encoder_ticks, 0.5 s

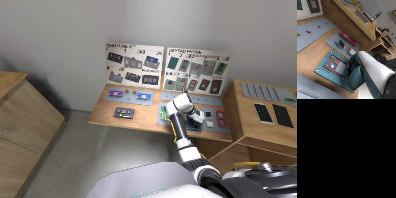R joints 10 4 85 -32 -105 103, 380 -365 13, 1 0 -100, -34 -94 0, 0, tips 18 35 107, 19 55 108, 7 43 69, -10 41 61, -21 40 55. Torso joints 448. Base. Camera 65 -19 701, 61 -12 -78, -20 -98 0
2166,2095,3010,1684,852,3220,0,18,35,107,19,55,108,7,43,69,-10,41,61,-21,40,55,448,0,0,2048

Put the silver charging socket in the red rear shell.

2166,2095,3009,1684,852,3220,4,17,32,107,18,59,108,7,43,69,-10,41,62,-21,40,56,448,0,0,2048
